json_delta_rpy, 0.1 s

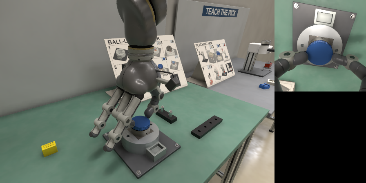R 485 -19 81, 0 0 -100, -11 99 0, 45, tips 0 -36 158, 30 125 157, 0 33 160, -30 124 157. Base. Camera 213 205 337, 71 -56 -43, -62 -79 1

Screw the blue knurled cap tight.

{"arm": {"grip": 0.20, "thumb": {"thumb_x": 0.0, "thumb_y": -0.8, "thumb_z": 1.5}, "middle": {"middle_x": 0.0, "middle_y": -1.3, "middle_z": -0.8}}}
